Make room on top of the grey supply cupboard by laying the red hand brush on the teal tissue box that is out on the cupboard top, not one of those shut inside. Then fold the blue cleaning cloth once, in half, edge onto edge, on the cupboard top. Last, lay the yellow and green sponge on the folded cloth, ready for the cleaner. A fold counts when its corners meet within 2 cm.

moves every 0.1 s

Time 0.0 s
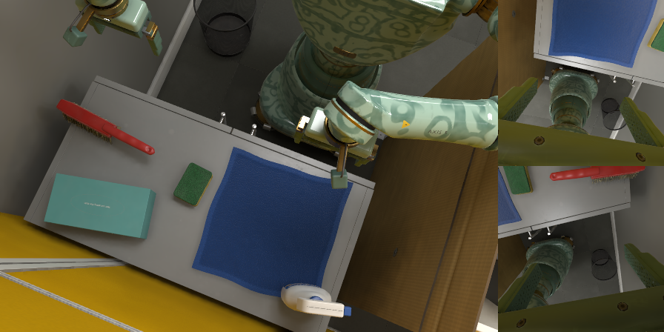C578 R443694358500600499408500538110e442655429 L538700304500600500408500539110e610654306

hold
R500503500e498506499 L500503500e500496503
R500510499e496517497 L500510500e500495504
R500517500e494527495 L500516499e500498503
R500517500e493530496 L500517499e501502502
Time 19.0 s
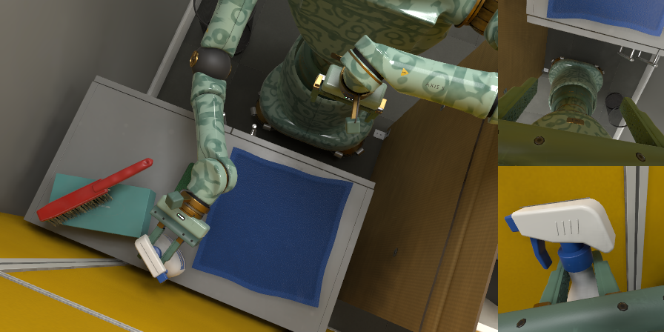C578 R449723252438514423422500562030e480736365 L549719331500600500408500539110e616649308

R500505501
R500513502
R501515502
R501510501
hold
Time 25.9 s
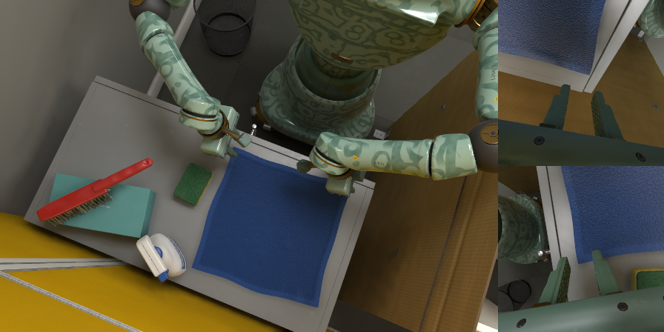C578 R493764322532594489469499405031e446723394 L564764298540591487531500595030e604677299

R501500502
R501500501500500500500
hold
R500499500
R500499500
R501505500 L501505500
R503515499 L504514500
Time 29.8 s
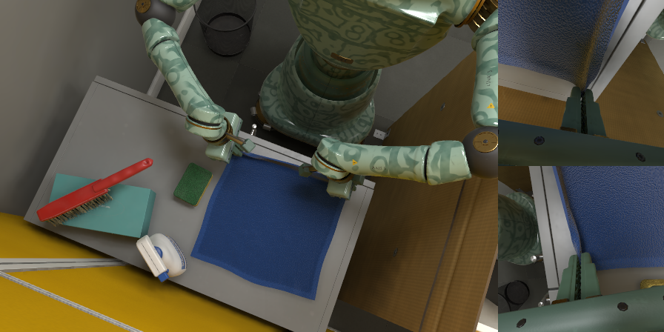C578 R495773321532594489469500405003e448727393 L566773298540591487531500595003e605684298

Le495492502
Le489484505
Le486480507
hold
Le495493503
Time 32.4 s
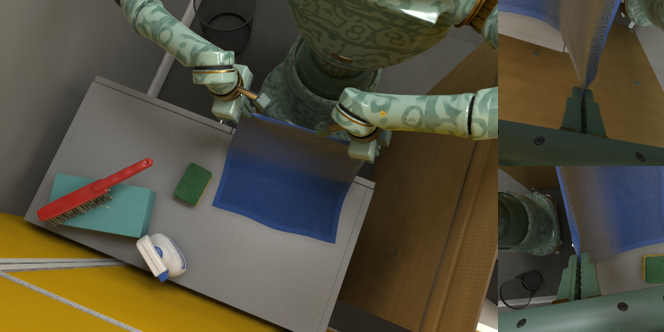C578 R500738335528595491469500405003e440706394 L572738312540591487531500595003e610651308

R500499501500500501500
R500500500 L500500499
R498503493501500502500 L497503493
R494507485501500503500 L494507485
R490512474501500504500 L491512474
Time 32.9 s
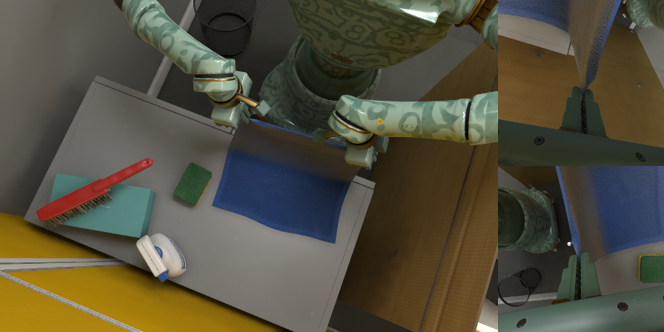C578 R498740331525596492469500405003e441706391 L570740308540591487531499595003e610653307

R488516467502500506500 L489516467
R488518463502500506500 L488518463
R488519462501500505500e517512475 L487519462
R488521463500500504500 L488520463
R488522465500500505500 L489521464
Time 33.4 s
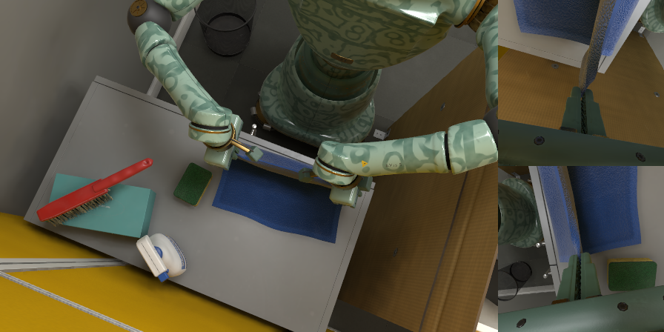C578 R491750312517598496469501405003e449711379 L563750289541591488531499595003e605665303

R490522469500500504500 L490522468
R492522473500500504500 L491522473e495532493
R492523477500500503500 L492523477e495533494
R493524479500501503500 L494524479499501500500e493529497
R494525480500501503500 L494525480
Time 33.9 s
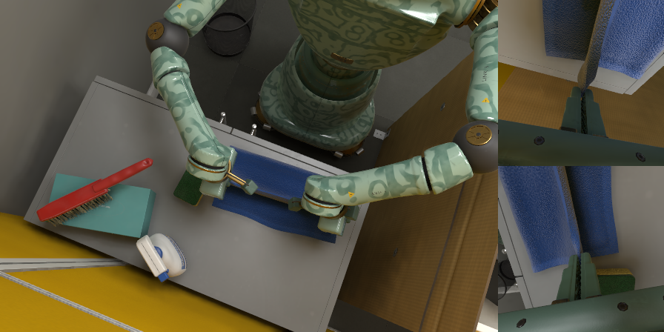C578 R487761300512599497469501405003e458716370 L559761277541591488531499595003e600681300

R494525481500500503500 L493525481
R494522483500500503500 L494522483
R495518487 L496518486
R497510493 L497510492
R499504498500500501500
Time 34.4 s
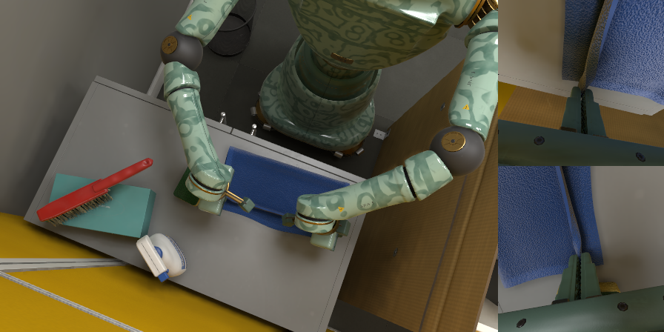C578 R484772292509600498469500405003e465720365 L556771269541590487532499595003e595692301

R500500500 L500499500
hold
hold
hold
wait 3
R499500498 L500500500
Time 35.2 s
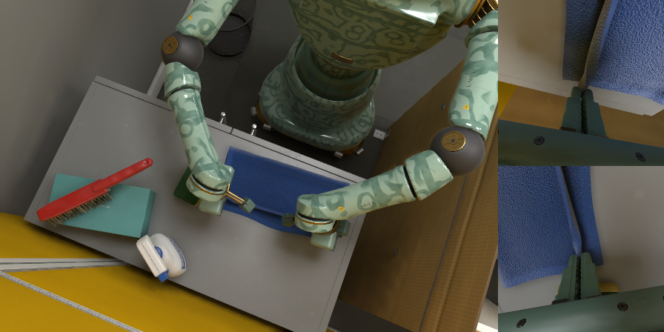C578 R484772292508600498469500405003e465720364 L556771269540591487532500595003e595692301

R498501495 L500501499
R498502493 L499502498
R498502494500500500531 L499502497500500500531
hold
R500499499
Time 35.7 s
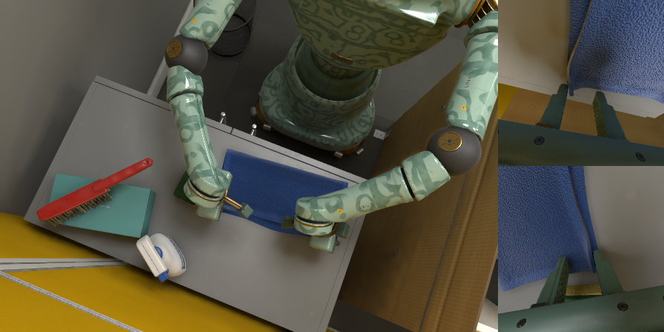C578 R483773289508600498469501405034e467719362 L555772268540591487531499595034e594693301

hold
R500498500 L500498501
R500493500 L500492500
R500485499 L500484499
R500474498 L500475498
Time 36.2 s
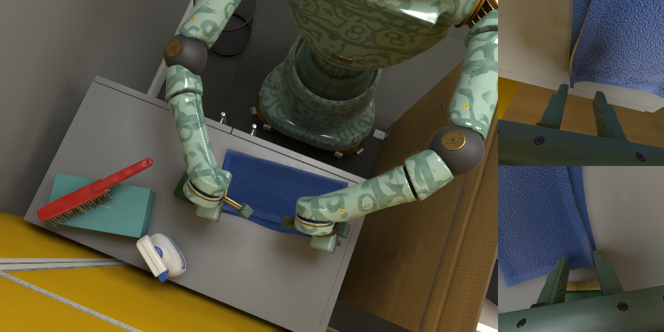C578 R483769289508600498469501405034e467718362 L555768268540591487532499595034e595691301

R499468497 L500468497
R499471498 L499471498
R500479499 L499479499
R500489499 L500489499
hold
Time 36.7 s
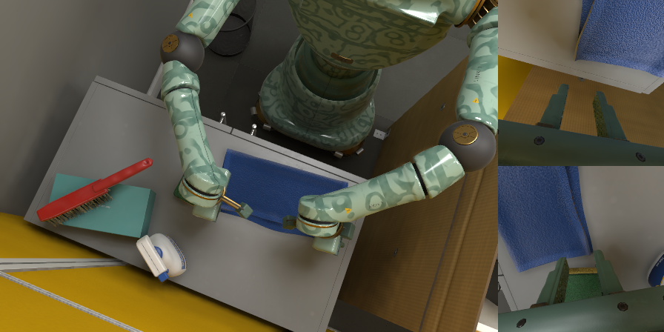C578 R483758288508600498469501405034e466711360 L555757267540591487532500595034e596684301

hold
L500499501
R500499501
hold
R500498500498501500500 L501496503498500501500
R499497498497504499500 L503488507496500502500
R498494497494508498500 L505476513493500503500
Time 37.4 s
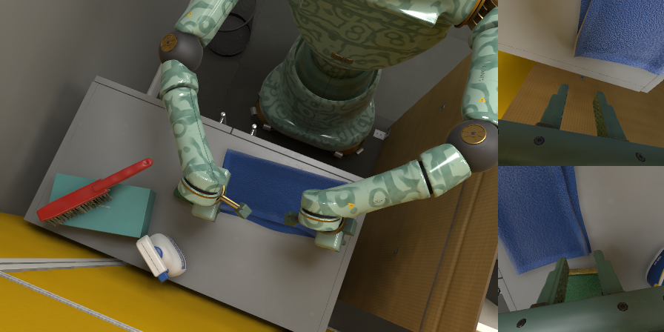C578 R483757287509600496467499406034e466712361 L555755268539591484532503595034e598681301

R496492495491512497500 L508465519490500504500
R495490493490513496500 L509458524488500505500e524452506
R494490492489514495500 L510454525487499505500e523451511
R495489492488515495500 L510453526486499505500
R494491493489515496500 L510454526486500505500
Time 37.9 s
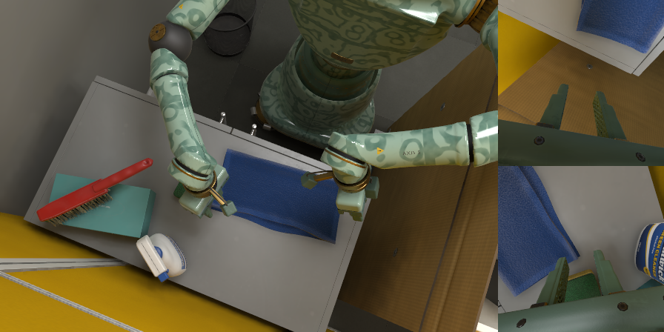C578 R480752283512596473442484420034e460714367 L561732280530588462530529591034e610659304

R493488492489515496500 L510453525487500505500
R494489493489515496500 L511454525487499505500
R494489492488515496500 L509460522489499504500
R493489492488515496500 L506469517491500503500
R493489492489515495503 L504481510495500501500
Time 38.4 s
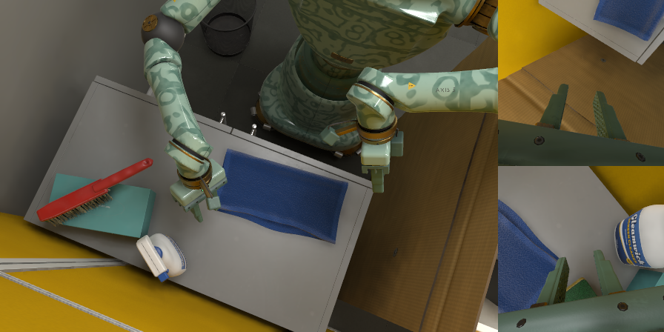C578 R476747279508587451422475443034e455716373 L565712291522580445527549583034e619640315

R492489492489515495500 L502492504
R493489492489514496500 L500498501500499500500
R492489492488514496500
R493488493488515496500
R493489494489515496500
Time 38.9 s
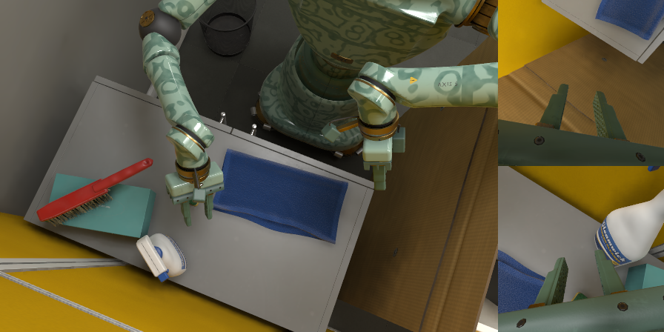C578 R472741275498575434408472471037e453720378 L565711291523580445526549583034e619639316

R492488493489515496504
R491489493489515496500
R492488494488515496500
R492488494488515496500
R492488494489515496500
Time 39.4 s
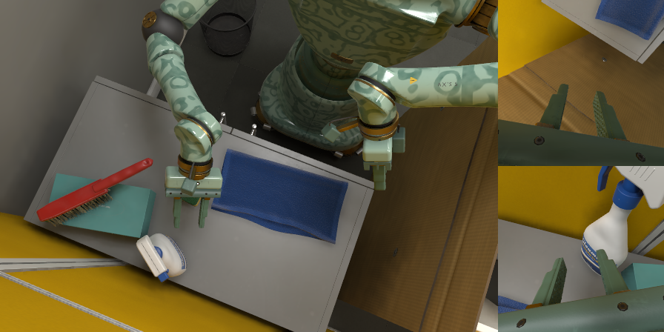C578 R467735271483560422403477503041e454724380 L565711291523580445526549583034e619639316

R492488494489515496500
R492488494489515496500
R491488494488515496500
R491489495489515496500
R491489495489515496500
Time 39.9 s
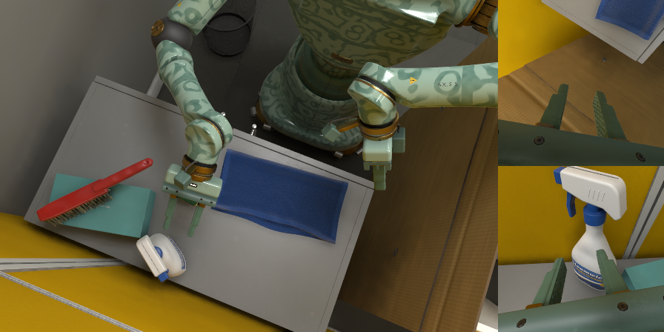C578 R462729268465546418406487533041e458728378 L565711291523580445526549583034e619639316

R491488495489515496500
R491489496489514497500
R493489497490513497500
R495492498492510498500
R497495499495506499500
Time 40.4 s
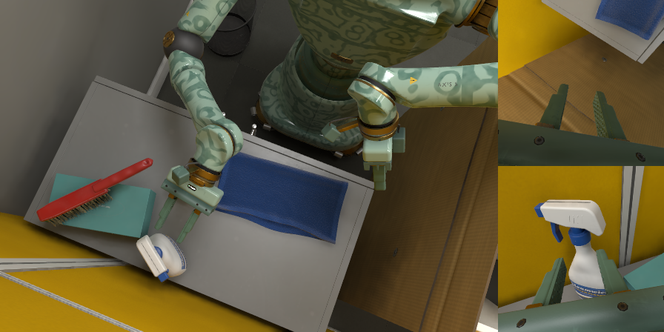C578 R458724266450535421416499554041e464732374 L565711291523580445526549583034e619639316

hold
hold
hold
R497502495500501500500
R493505489500502500500
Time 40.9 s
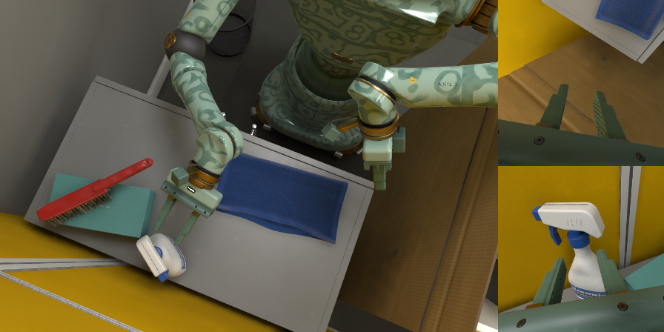C578 R457725265448534422417500555041e465732373 L565711291523580445526549583034e619639316

R489508481500503500500
R486510476500503500500e506489485
R484510476
R485509478
R488507483
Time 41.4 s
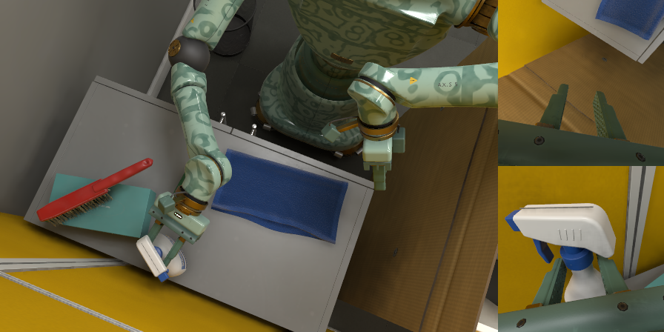C578 R450730254445534424419500558041e468727366 L565711291523580445526549583034e619639316

R492505488
R496502493
hold
hold
R500499501500500500494
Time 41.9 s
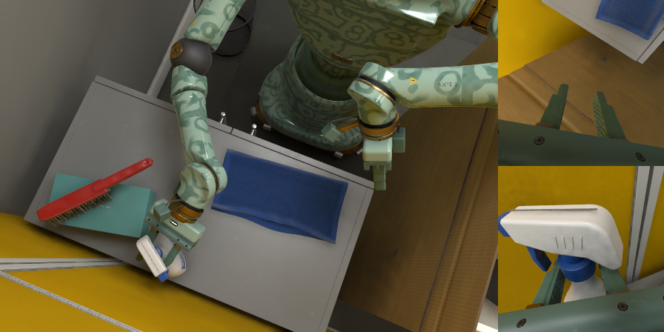C578 R448731251446534423418500558041e469726364 L565711291523580445526549583034e619639316

hold
hold
R501499501500500500494
hold
R501499500500500500494
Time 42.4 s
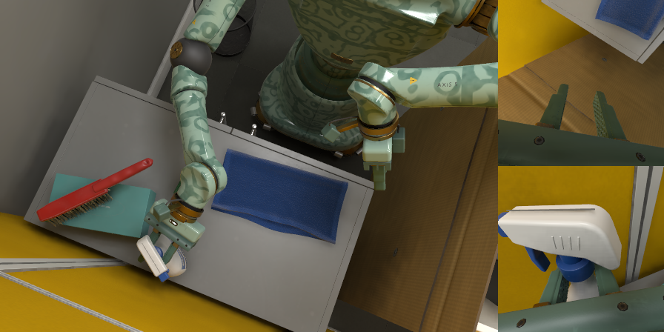C578 R448731251446534423419500558030e469726364 L565711291523580445526549583034e619639316

R500499500
R500499500500500500494
hold
R501499501
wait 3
R501490500
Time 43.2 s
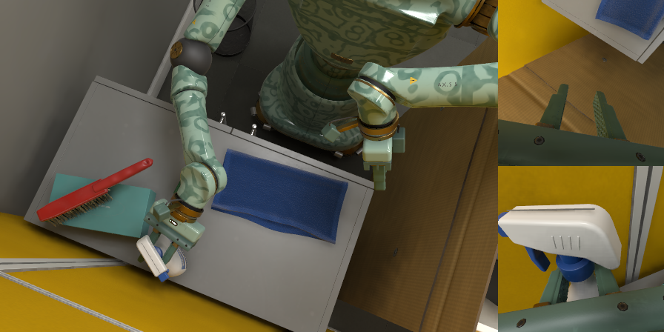C578 R448731251445534423419500558030e469726364 L565711291523580445526549583034e619639316

R502480500
R509467498500498501500 L501499501
R520463497499494500500e499486494
R536473493499490500500e502490494
R548488490499487500500e507497494
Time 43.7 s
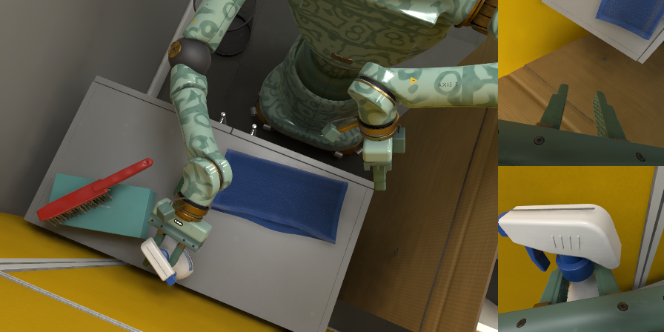C578 R455719249452535420414500552030e469721361 L565711291523580445526549583034e619639316

R555498487500485500500e511501493
R556497487500485500500e512499492
R556497489500484500500e512498492
R556497489499484500500e512497491
R555497489499485500500e513495490
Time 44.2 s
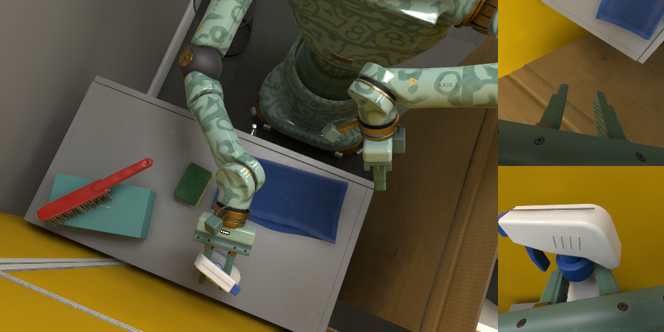C578 R484719241475534409404500526030e476721357 L565711291523580445526549583034e619639316

R556497489500485500500
R556497490501484500500
R556497490500484500500
R555497490500485500500
R555498490500485500500
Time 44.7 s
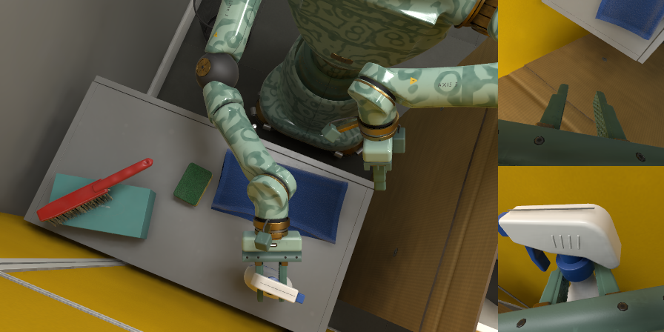C578 R513719233501534406400500499030e485717351 L565711291523580445526549583034e619639316

R552500492500485500500e521486489
R546505493500486500500e520488491
R529510496500491500500e515495495
R513515499e509503498
R503510501
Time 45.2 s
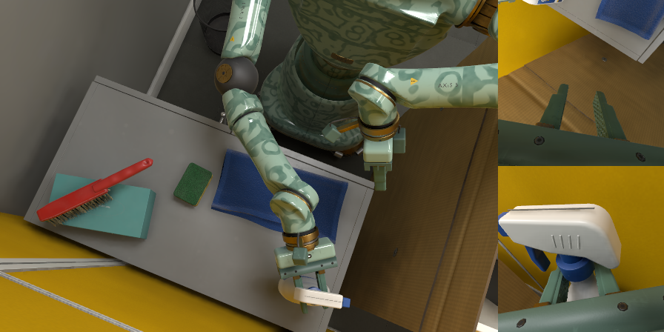C578 R532724229519534408402500480030e495714347 L565711291523580445526549583034e619639316

R500503502
hold
hold
R500506502
R500513502
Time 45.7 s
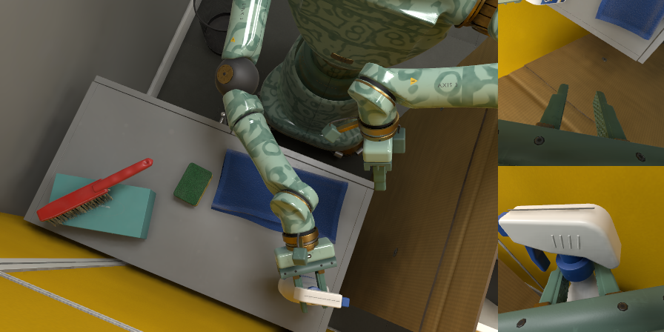C578 R532726229519534408402500480030e495715347 L565711291523580445526549583034e619639316

R500515502
R500509501
R501504502
R501501501500500500512
hold
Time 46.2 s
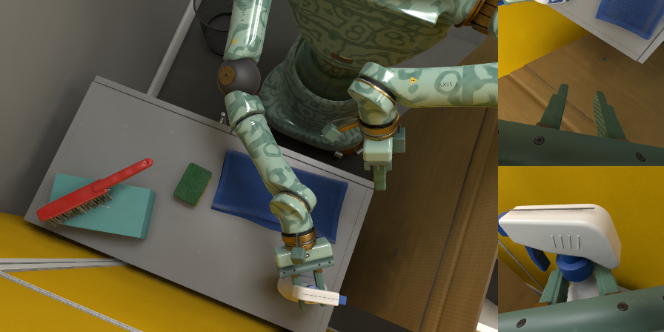C578 R532731229519534408402500480041e496718348 L565711291523580445526549583034e619639316

hold
hold
hold
hold
R500500501
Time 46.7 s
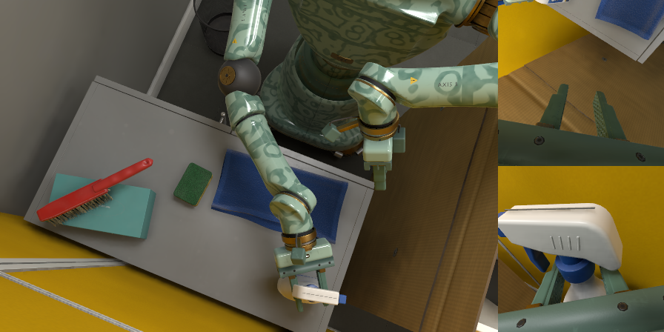C578 R532732229519534408402500480042e496718348 L565711291523580445526549583034e619639316

hold
hold
hold
hold
hold
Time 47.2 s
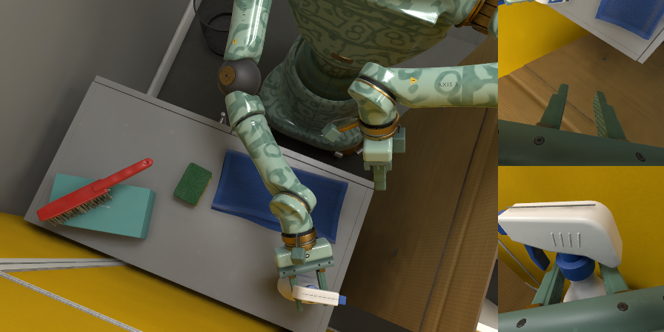C578 R532732229519534408402500480042e496718348 L565711291523580445526549583034e619639316

R498495510
R496491521
R492486535
R488484544501501500500e461516521
R479492548504503500500e462515523
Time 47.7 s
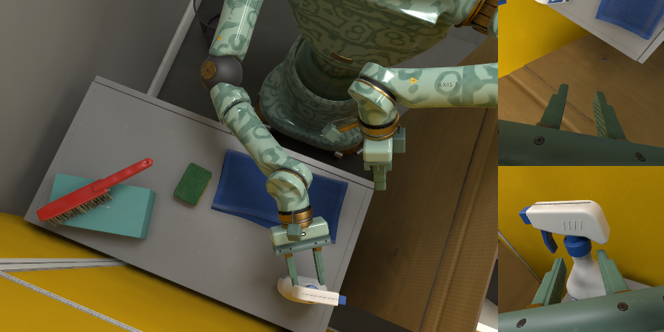C578 R530728240518534408402500480042e484724354 L565711291523580445526549583034e619639316

R471504546508507499500e467514524
R464515542512510499500
R461522539514511499507
R459525538514512499500
R458526539514512499525
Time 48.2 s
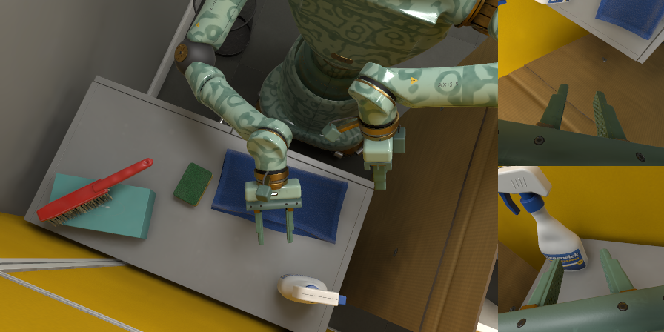C578 R512734264504551414400505498049e470731367 L565711291523580445526549583034e619639316

R458525539514513498500
R459525539514513498521
R459525539515512499500e479500523
R459525539515512499500e478498523
R459525540515513499500e480497524
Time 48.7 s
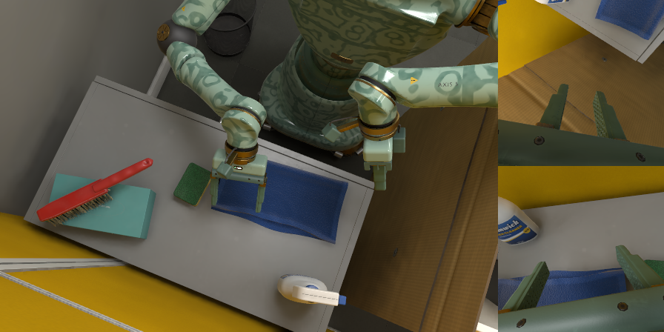C578 R491747285489570430402506521090e459733380 L565711291523580445526549583034e619639316

R460525540515513499500
R460523540514512499500
R462523539514512499500
R469519531511510499500
R478514522508507499500
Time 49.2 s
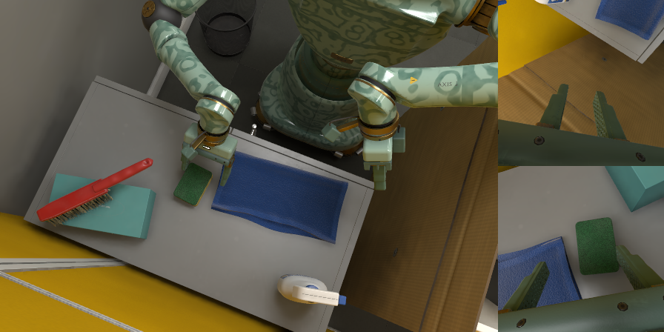C578 R472759304479584451409501541090e451731393 L565711291523580445526549583034e619639316

R488507512505504499500
hold
hold
hold
R498508496500502501500
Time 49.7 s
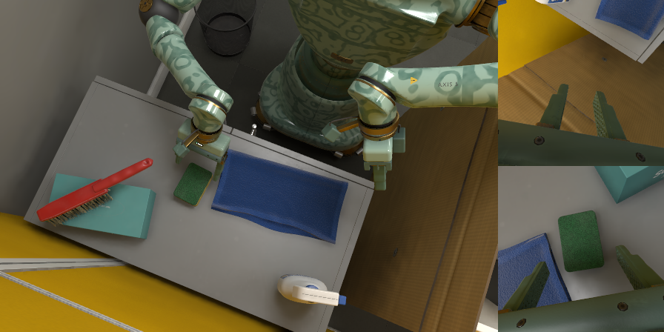C578 R469761307478587455410500544090e450731395 L565711291523580445526549583034e619639316

R495517491500503501500
R493527487
R491531485500501500496
R492527487
R495519490
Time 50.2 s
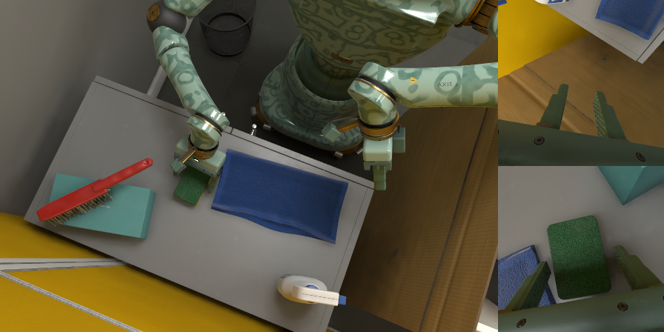C578 R465774301476587457412500547086e454735392 L565711291523580445526549583034e619639316

R498510495
hold
R500500500
R500500500500500500461
hold
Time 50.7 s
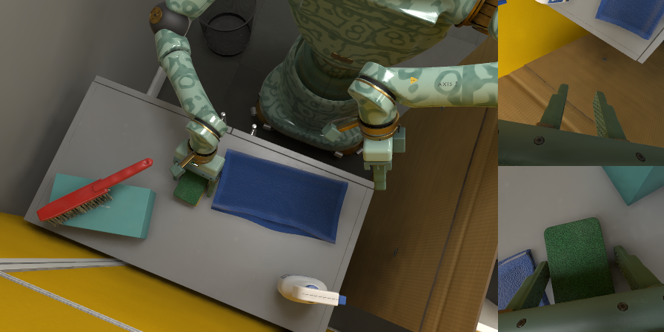C578 R465776299477587456412500547071e455736392 L565711291523580445526549583034e619639316

hold
hold
hold
hold
R502492505
R505482510
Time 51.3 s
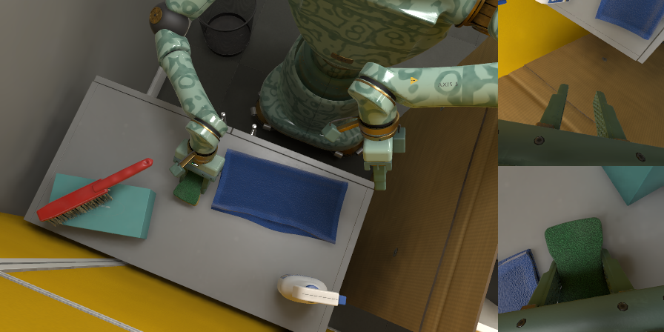C578 R465776299476587456412500547048e454736392 L565711291523580445526549583034e619639316

R511469515
R519463516500498500500
R535473506500492500500
R549488495500486500500
R557498489500483500500
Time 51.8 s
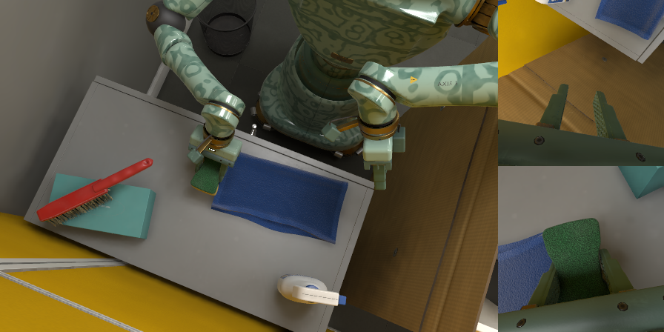C578 R479763304481587454407500538048e454734390 L565711291523580445526549583034e619639316

R557499487500483500500
R557499487500483500500
R557500488500483500500
R556500489500483500500
R554499489500484499500
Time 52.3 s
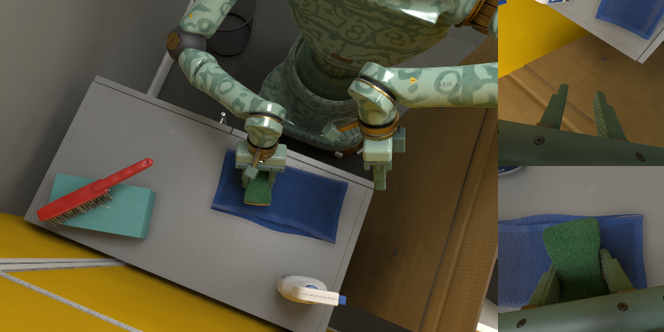C578 R506763297494587450401499511048e466737376 L565711291523580445526549583034e619639316

R543499492500487499500
R530499494500491500500
R515499497500495500500
hold
hold
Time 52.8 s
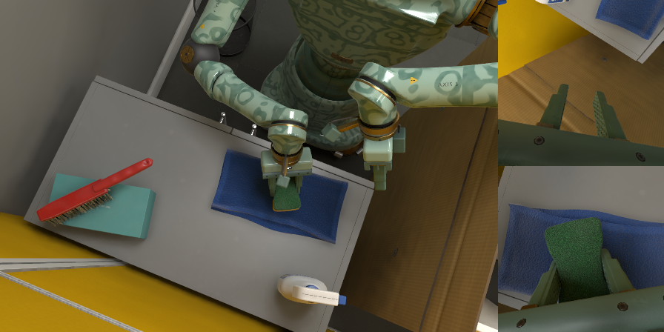C578 R522763293503587451400499493048e473737370 L565711291523580445526549583034e619639316

hold
R500507501
R500515501
R500520501
R500520501
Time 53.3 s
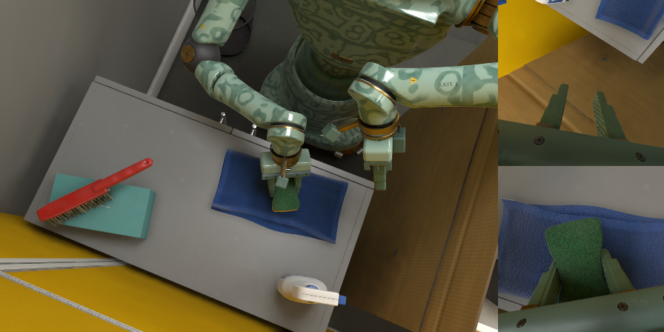C578 R522768293503587451400500493048e473740372 L565711291523580445526549583034e619639316

R500516501
R500511500499500500500
R500506500
R500502501500500500540
hold
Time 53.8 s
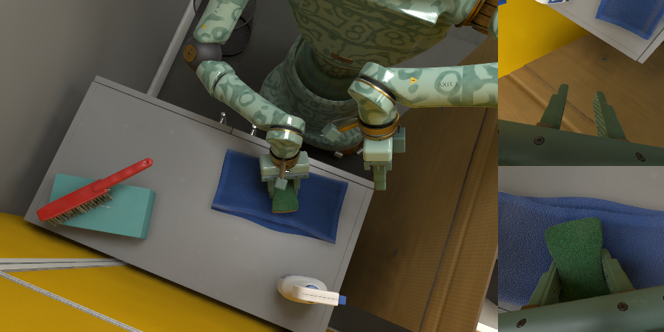C578 R522774293503587450400500493051e474742374 L565711291523580445526549583034e619639316

hold
hold
hold
hold
R500492504
R499484508
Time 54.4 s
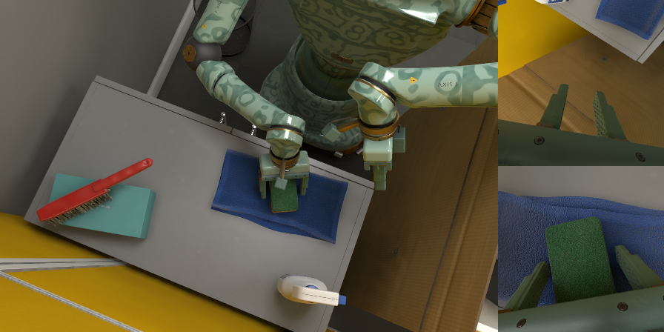C578 R522773293503587450400500493088e474742374 L565711291523580445526549583034e619639316

R499473514
R498464518
R492459520
R485458518
R479460515
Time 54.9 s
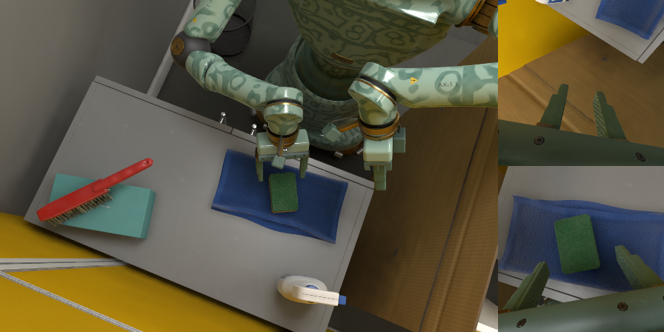C578 R519755302503586450400500493088e466735374 L565711291523580445526549583034e619639316

R476464512
R479472509
R485481506
R493490503
hold
